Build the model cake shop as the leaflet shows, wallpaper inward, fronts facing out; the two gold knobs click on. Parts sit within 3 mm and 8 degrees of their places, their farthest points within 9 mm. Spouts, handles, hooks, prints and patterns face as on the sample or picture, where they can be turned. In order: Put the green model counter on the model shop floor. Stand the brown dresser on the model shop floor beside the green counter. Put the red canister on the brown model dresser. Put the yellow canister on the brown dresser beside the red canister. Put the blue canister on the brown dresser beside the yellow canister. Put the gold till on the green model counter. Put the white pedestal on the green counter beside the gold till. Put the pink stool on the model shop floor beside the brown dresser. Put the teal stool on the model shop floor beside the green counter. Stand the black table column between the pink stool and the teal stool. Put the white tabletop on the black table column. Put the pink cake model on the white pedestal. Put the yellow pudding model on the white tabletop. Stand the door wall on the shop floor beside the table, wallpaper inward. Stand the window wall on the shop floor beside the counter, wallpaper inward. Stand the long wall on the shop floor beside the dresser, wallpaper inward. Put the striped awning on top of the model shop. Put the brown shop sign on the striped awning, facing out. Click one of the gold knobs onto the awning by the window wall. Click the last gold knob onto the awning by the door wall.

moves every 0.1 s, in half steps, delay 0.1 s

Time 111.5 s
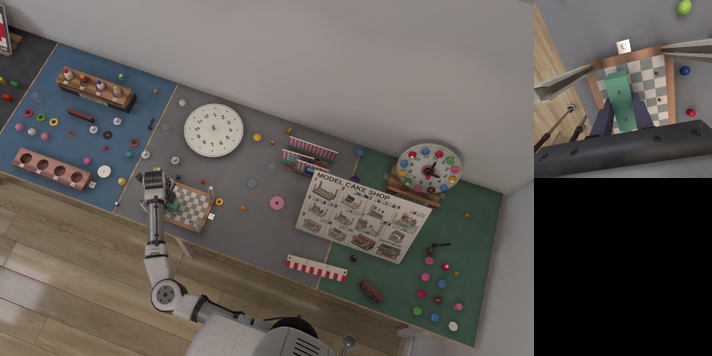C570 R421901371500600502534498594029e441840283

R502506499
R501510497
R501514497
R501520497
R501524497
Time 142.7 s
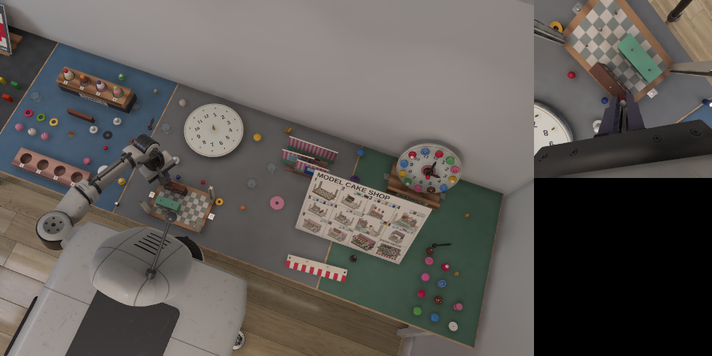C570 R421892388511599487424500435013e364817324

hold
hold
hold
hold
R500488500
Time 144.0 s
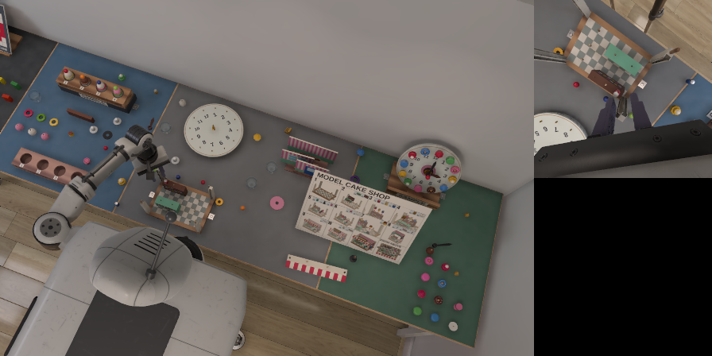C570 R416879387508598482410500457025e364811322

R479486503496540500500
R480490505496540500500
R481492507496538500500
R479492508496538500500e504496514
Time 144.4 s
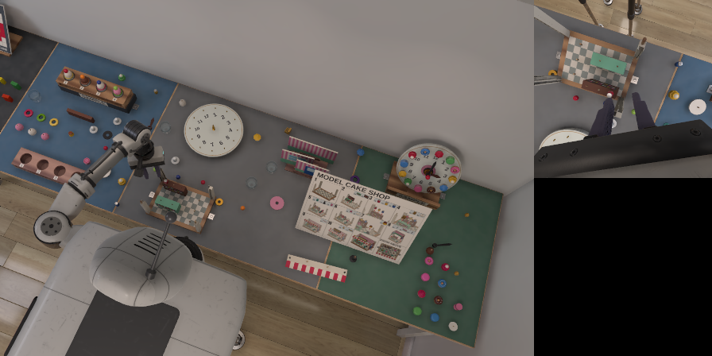C570 R412876388503598478401499485031e364812324

R480492509496540500500e505496515
R482494513496540500500e506496517
R483496515496540502500e506498517
R483496517496538502500e506498517
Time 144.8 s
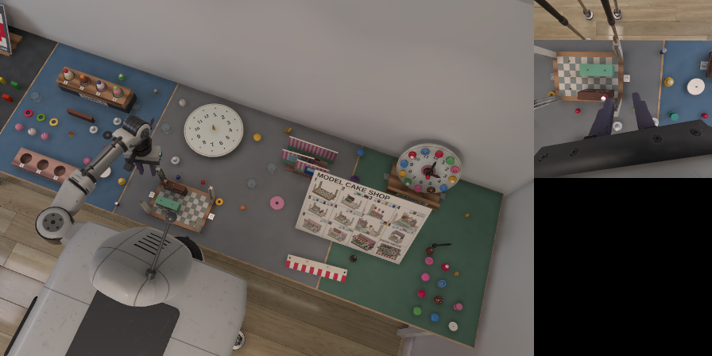C570 R408874390496597475401500514031e365812327

R484496518496540502500e507498519
R484496523496540502500e511478519
R482498524496540502500e515464517
R485498525498538501500e513474518
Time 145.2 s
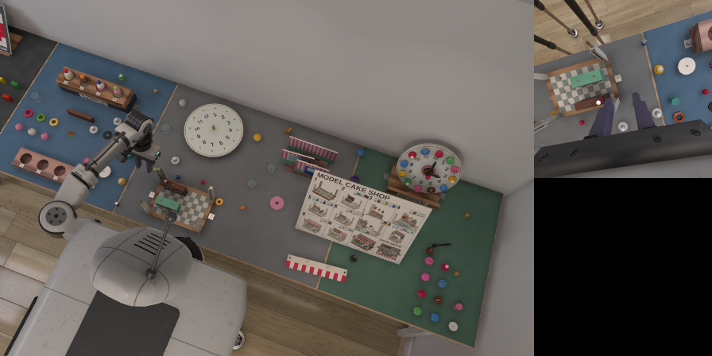C570 R404874394488596475409500541031e367810331

R487498528498538501500e509492520
R488500530497540504500e508500521
R488502532497540504500e511498524
R489500534499540503500
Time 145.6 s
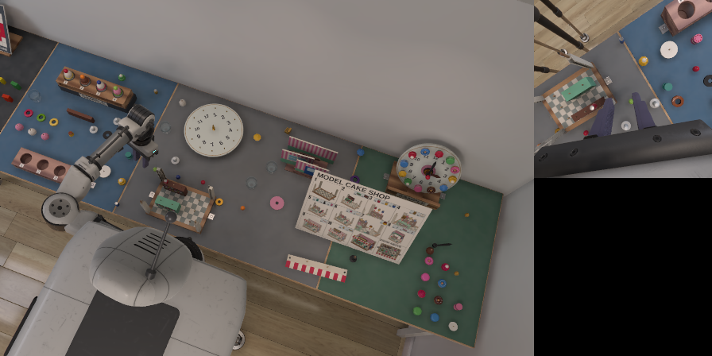C570 R401873399480595477424500565031e369807335

R488500536499540503500
R489502538497540504500
R491504542497538504500
R492502544499538503500
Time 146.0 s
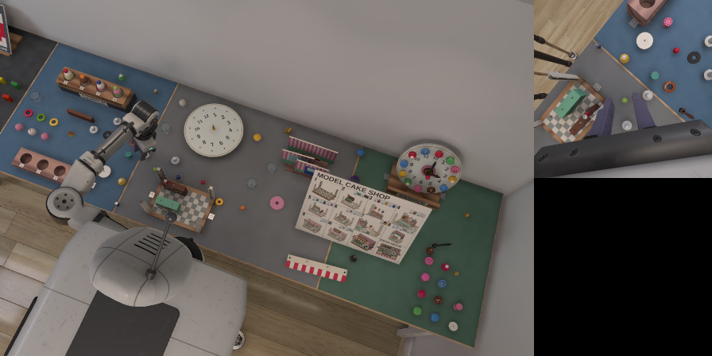C570 R399873407472594483446500584031e371807340

R493502545500540504500
R493504547500540504500e512498521
R494506549500540504500e512498521
R495506551500540504500e512500521
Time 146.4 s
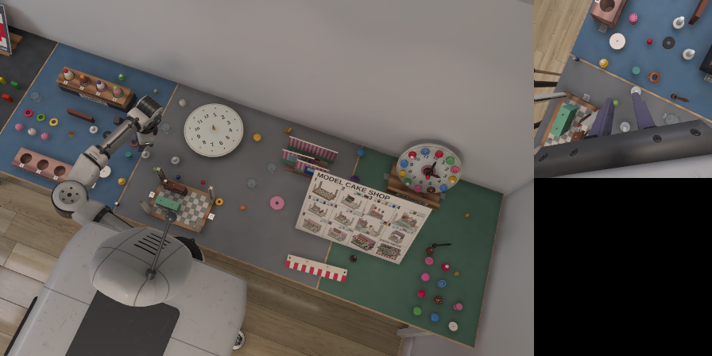C570 R397874416466594490472500596031e374808345

R496506553500540504500e512504521
R498506556501540502500
R498508558501540502500e508522521
R499510560502540504500
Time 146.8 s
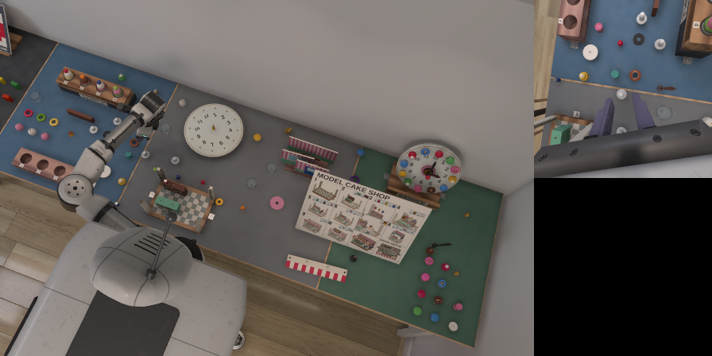C570 R396875428462593501501500600031e376809349

R500510562502540504500
R501510564502538504500
R502512565502538504500
R503514567503540505500
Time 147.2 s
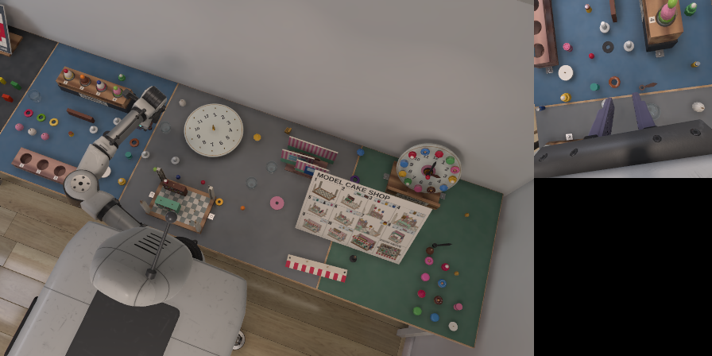C570 R396877441462592512529500596031e379813354

R504514569503540505500
R504516571504540503500e519512526
R506518574504540503500
R507520576504540503500
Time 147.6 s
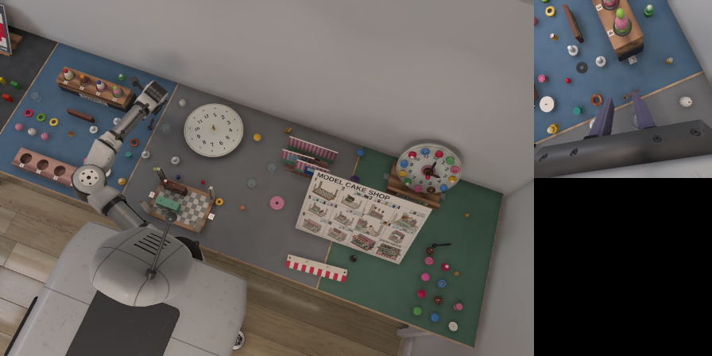C570 R397881455464590524555500583031e382816360

R509524575504540503500
R510530577504540503500
R511534581504540503500
R511542576504536500500e536534534
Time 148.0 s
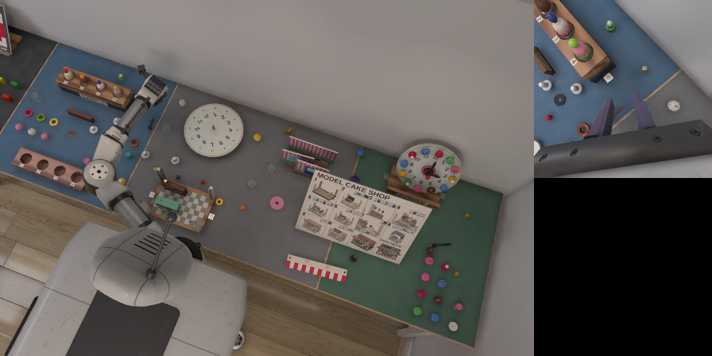C570 R399886471471589535577500564031e388822366

R510550568504532500500
R506550550503524501500
R505544529503514501500
R502530510
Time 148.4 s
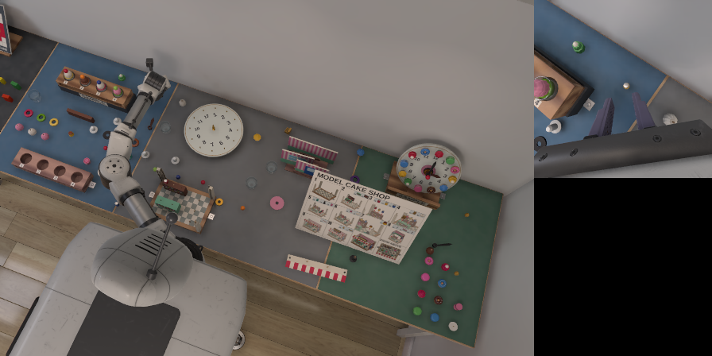C570 R400895485479588542590500545031e395831373

hold
hold
R500500500
hold
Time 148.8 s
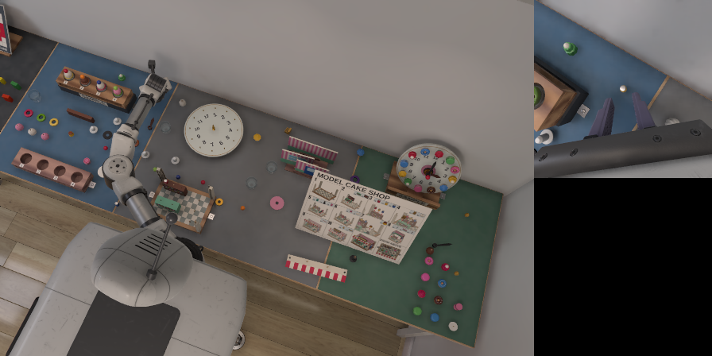C570 R401899487480588544590499543031e396833374

R500508504
R496518511497500499500
R493528514
R491534518
R492534517
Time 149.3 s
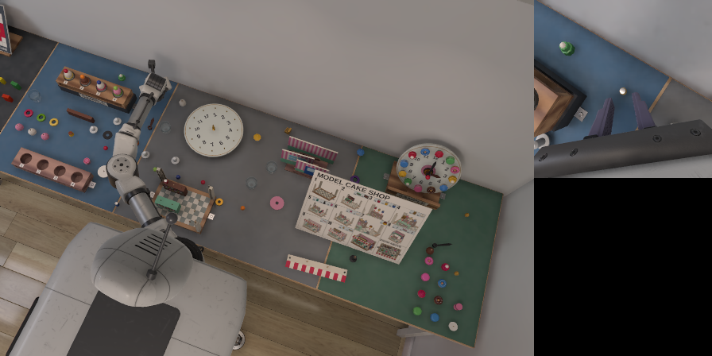C570 R400902488481588542590499543031e399836376

R493530514
R496522511
R496514506
R498506505
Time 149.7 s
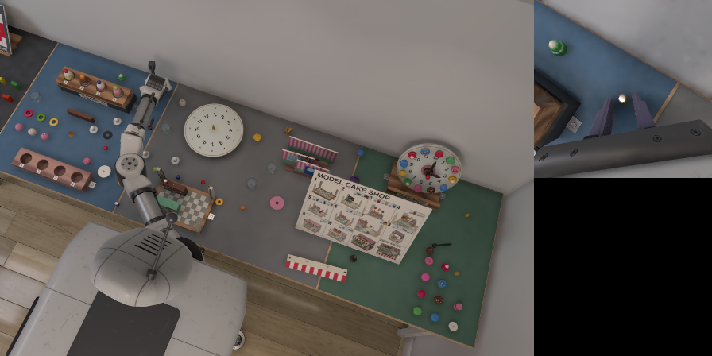C570 R399909492481589542590499543031e404840379

hold
R500502500
R499500498500500500495
hold
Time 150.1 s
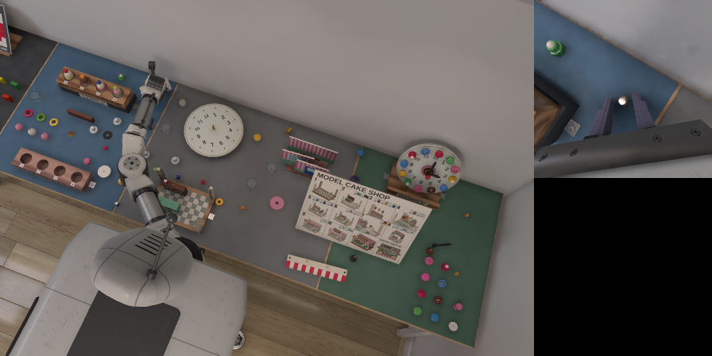C570 R398910492481588543590499543031e405841379

R500500500
hold
hold
R500500500500500500495
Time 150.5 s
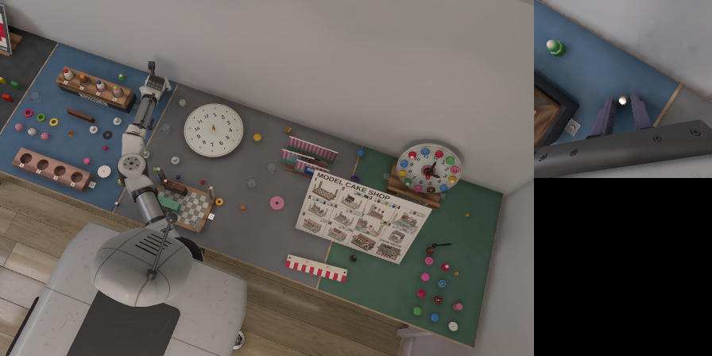C570 R398910492481588543590499543026e404841379

hold
R500500500500500500495
hold
R500500500500500500495
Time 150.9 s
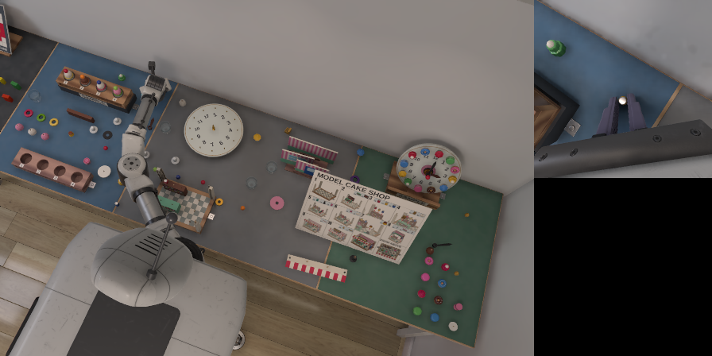C570 R398910492481588543590499543016e404841379

hold
R500500500500500500496
hold
R500500500500500500496
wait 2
R500480500
R504456498500498500500
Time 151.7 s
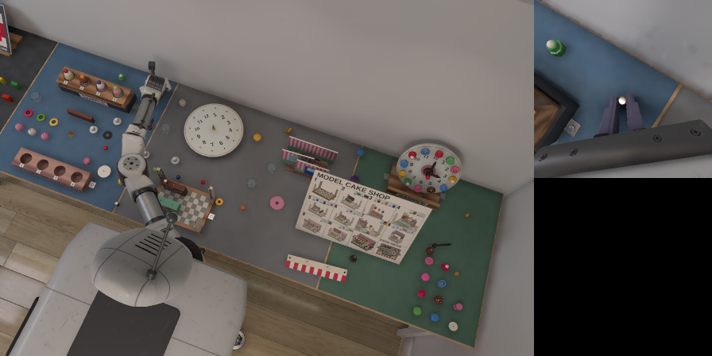C570 R398910492481588543590499543012e404841379

R510434489500492500500e481458493
R523426474499486498500
R537426452499476498500
R547434431500468500500e467434476
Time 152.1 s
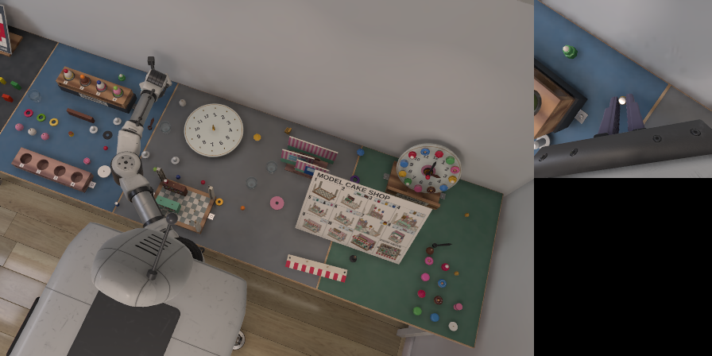C570 R401898489479588541588499547012e400834377

R551448415500462500500e467438471
R547462403498460501500
R543472398497462499500
R540482393497464499500
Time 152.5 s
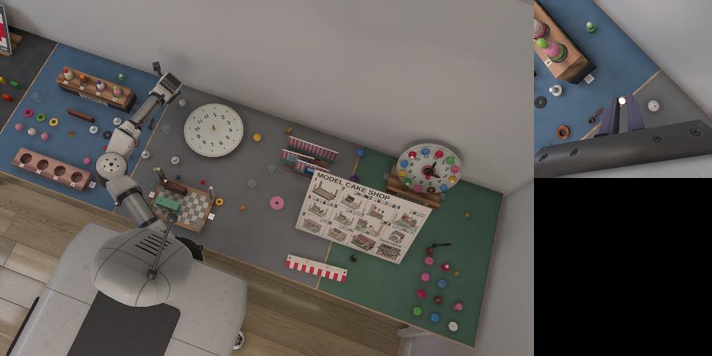C570 R411886473469588535574499568012e393821371

R536486388500466500500e476468472
R532490385500466500500e474470468
R528494385499468498500e477476471
R524496385497468499500e477482471
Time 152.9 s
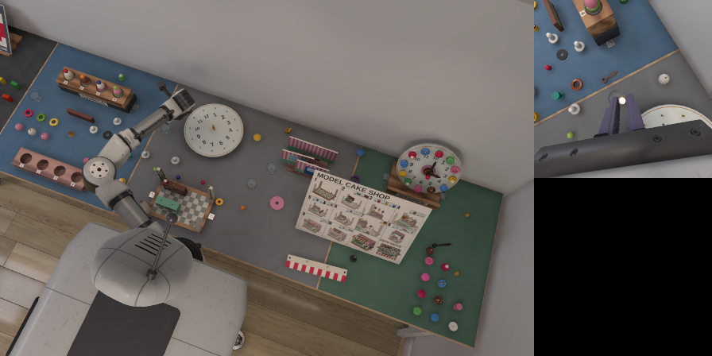C570 R418883450461588527555499584012e387815364

R521500384497470499500e477486471
R521502384497472499500e477488471
R518504383497472499500e477490469
R516506382497474499500e479496470
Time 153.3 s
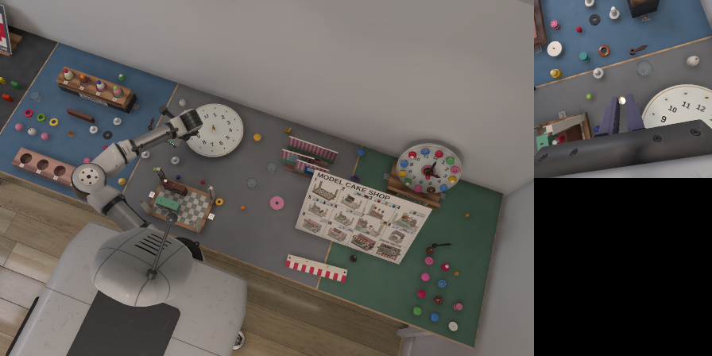C570 R423882426457588518536499593012e382811358

R514510383499474498500e476500467
R513512386499476498500e480502472
R511514396498478501500e483502477
R509518410497482499500
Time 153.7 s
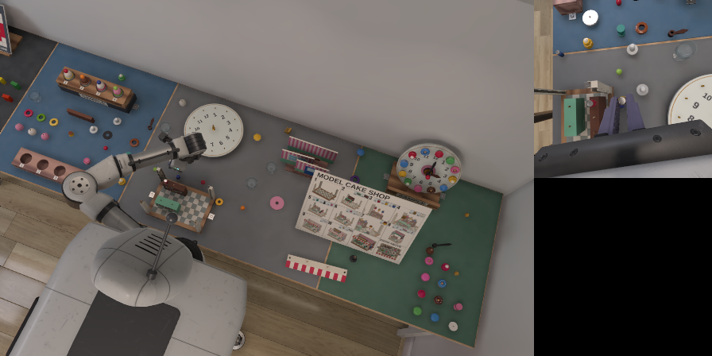C570 R426884401455589510519498598012e377811351

R506522433497486499500
R504522456
R503514479500496500500
hold
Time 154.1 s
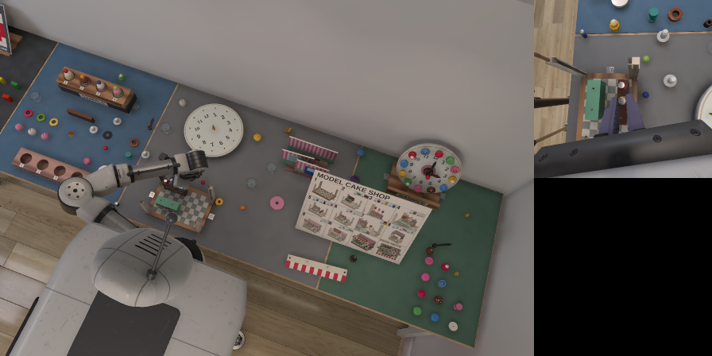C570 R427888387454589505510499600012e375813348

hold
hold
R501502502
R501506502
R501508502
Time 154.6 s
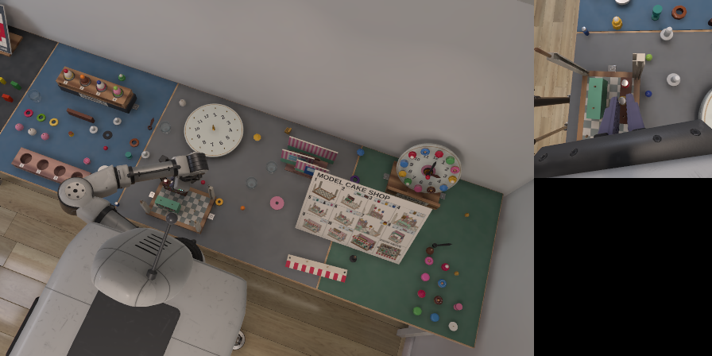C570 R427889386454589505509499600012e375813348

R500510500
R500510500
R500510500
R500510500
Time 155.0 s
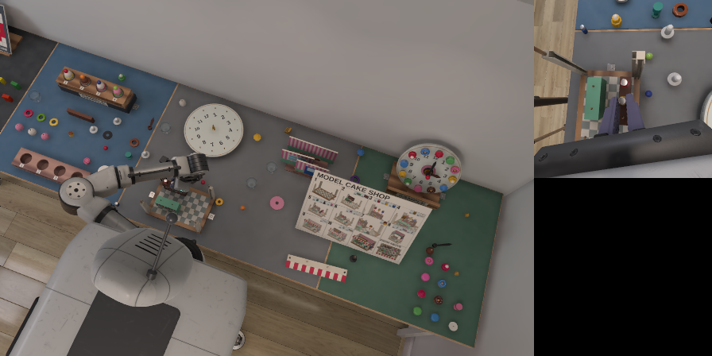C570 R427890386454589505509499600012e375814349

R500510500
R500510500
R500512500
R500500500
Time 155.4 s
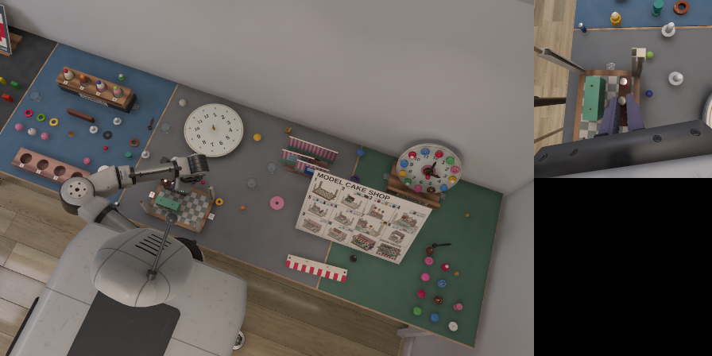C570 R427892386454589505509499600012e375815349

hold
hold
hold
hold
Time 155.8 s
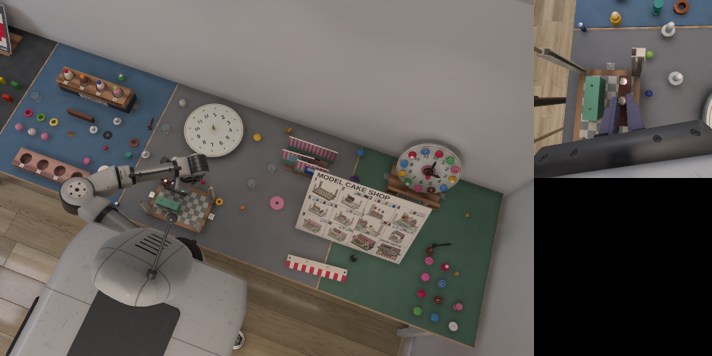C570 R427892386454589505509499600012e375815349

hold
R500500500498500501512
hold
R498500501500500500500
hold
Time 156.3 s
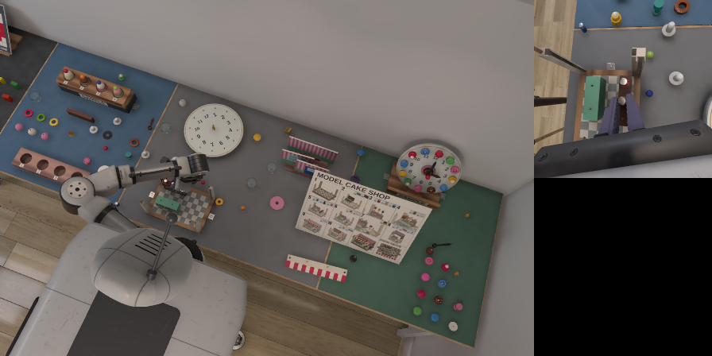C570 R427892386454589504509500600012e375815349

R500500500
hold
R500494500
R500478500
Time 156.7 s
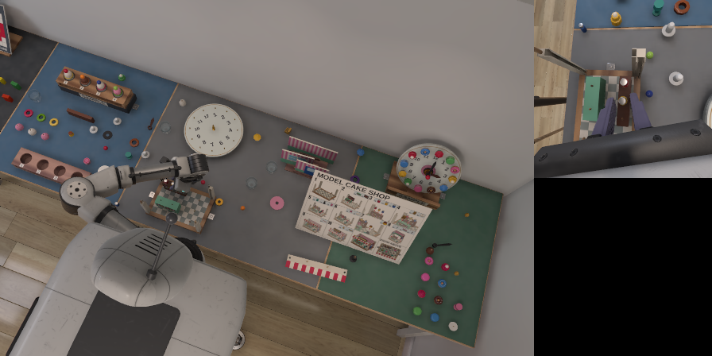C570 R427892386454589505509499600024e375815349

R495464498500498500500
R478462495500490500500
R456470490500480500500
R436484486500470500500
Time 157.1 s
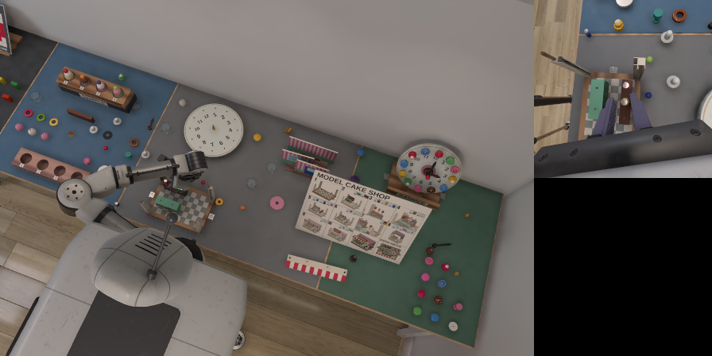C570 R425886386454589503506499600024e374812346

R428496483500466500506
R425504482498466501500e476498443
R425508482498466501500e479498446
R423508483500464500500e482500447
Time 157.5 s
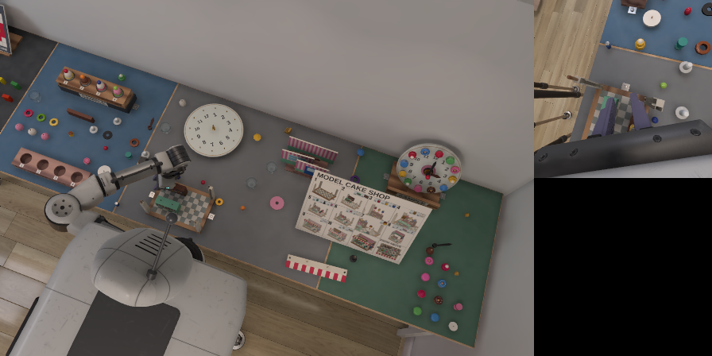C570 R411884382455589493483500599024e368811334

R425510482500464500500
R425512482500466500500
R426516484499466503500
R426518484499466503500
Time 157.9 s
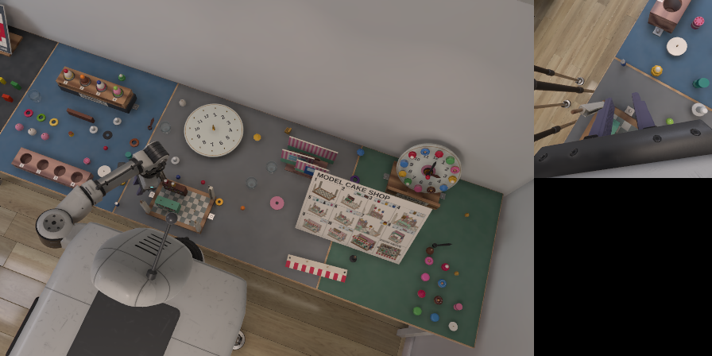C570 R396886379458589481459500591030e365812323

R431526484500468500500
R443540487500474500500
R460548490500480500500e495520489
R480546494
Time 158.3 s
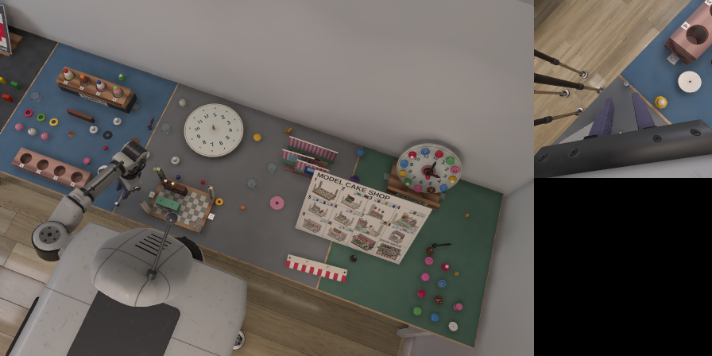C570 R382892375464589472439501579030e362816316

R492534497501496502500
R500518500
hold
hold
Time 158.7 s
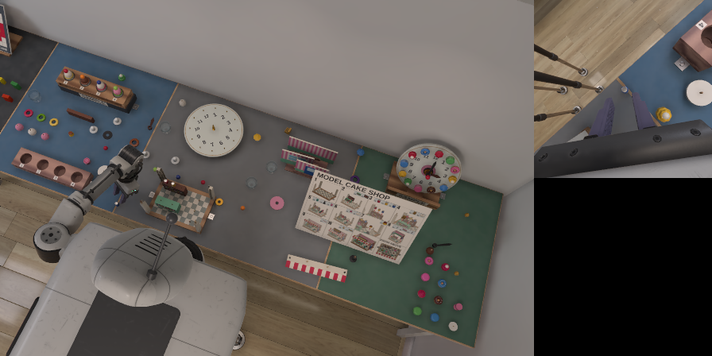C570 R379899375465589470435500576030e362819316

R495510498
R488522497
R483532492e496510495
R484536490
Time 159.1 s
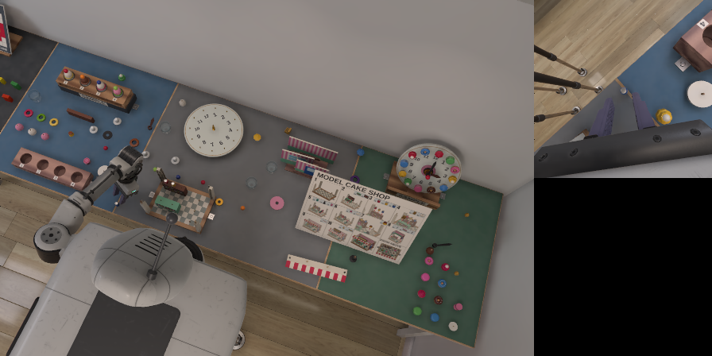C570 R378902375465589470435500576030e362821316

R486532489
R491528491
R493516494
R496510495
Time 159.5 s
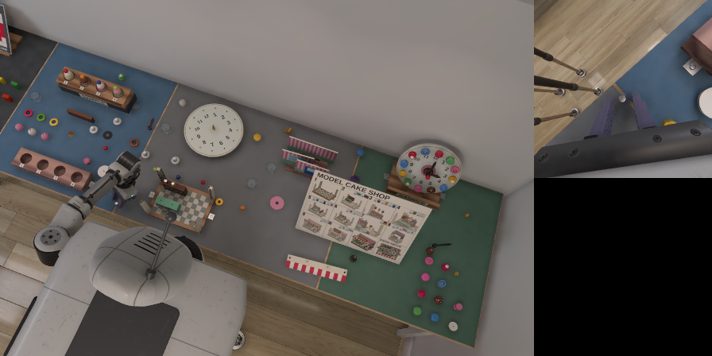C570 R375908373465589470435500576030e361823315

R496506497
hold
hold
R501500502500500500495
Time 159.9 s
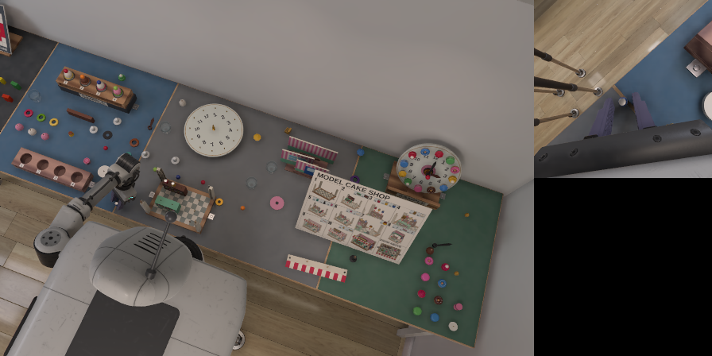C570 R374910372465589470435500576030e361824314

hold
hold
hold
hold
R500500500500500500495
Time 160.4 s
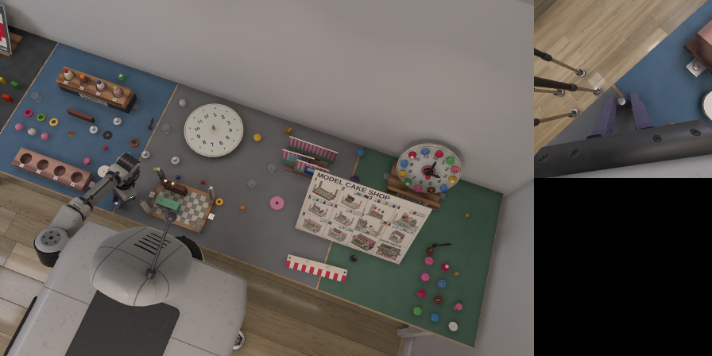C570 R374910372465589470435500576025e361824314

hold
R500500500500500500495
hold
R500498500500500500495
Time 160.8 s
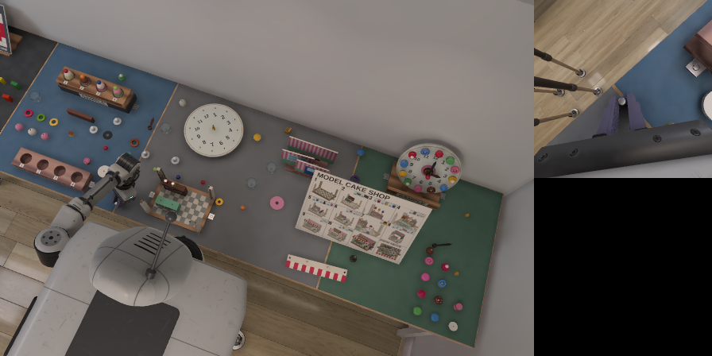C570 R374910372465589470435500576015e361824314

hold
R499500498500500500496
hold
R500500500500500500496
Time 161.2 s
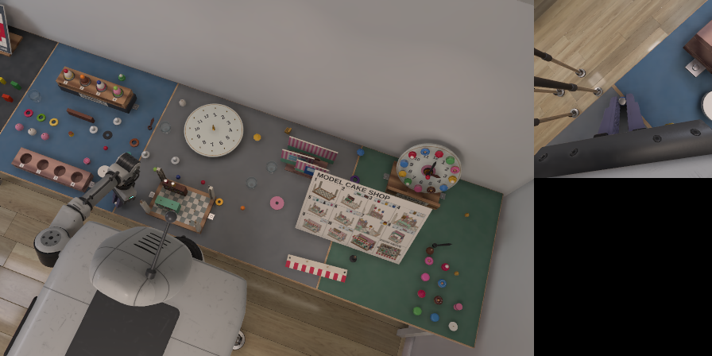C570 R374910372465589470435500576013e361824314

hold
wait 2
R500480500
R500456500
R503430501
